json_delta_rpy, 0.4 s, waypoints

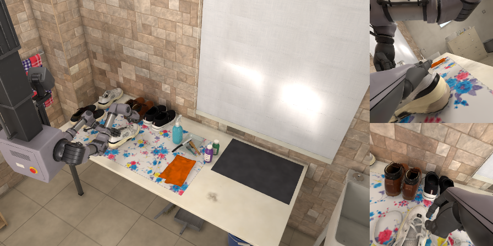R 700 -174 894, 3 28 -96, 89 -45 -11, 0, tips 15 37 123, 21 55 124, 5 44 74, -11 40 65, -27 37 60. L 550 -61 787, -13 -48 -87, -2 88 -48, 33, tips 57 -103 74, 31 -149 89, 5 -153 102, -20 -145 97, -44 -121 86. Base. Camera -801 -1124 2333, 73 25 -64, 35 -94 2

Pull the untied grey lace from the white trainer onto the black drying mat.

{"right": {"position": {"x": -8.0, "y": 18.7, "z": -32.2}, "rotation": {"roll": 1.4, "pitch": 5.0, "yaw": -3.2}, "grip": 0.02, "thumb": {"thumb_x": -0.1, "thumb_y": -3.2, "thumb_z": 1.3}, "index": {"index_x": 0.1, "index_y": 3.2, "index_z": 1.2}, "middle": {"middle_x": 0.0, "middle_y": -0.3, "middle_z": 0.3}, "ring": {"ring_x": 0.0, "ring_y": -0.2, "ring_z": 0.8}, "little": {"little_x": 0.0, "little_y": 0.0, "little_z": -0.4}}, "left": {"position": {"x": -5.3, "y": 4.4, "z": -14.6}, "rotation": {"roll": 3.0, "pitch": 2.6, "yaw": 0.8}, "grip": 0.32, "thumb": {"thumb_x": -3.0, "thumb_y": -1.0, "thumb_z": 0.0}, "index": {"index_x": -6.0, "index_y": 0.8, "index_z": -1.2}, "middle": {"middle_x": 0.0, "middle_y": 0.2, "middle_z": 0.5}, "ring": {"ring_x": 7.0, "ring_y": 12.8, "ring_z": 12.0}, "little": {"little_x": 1.0, "little_y": 3.8, "little_z": 4.3}}, "base": {"forward": 0.0, "left": -0.2, "turn_left": 0.0}}
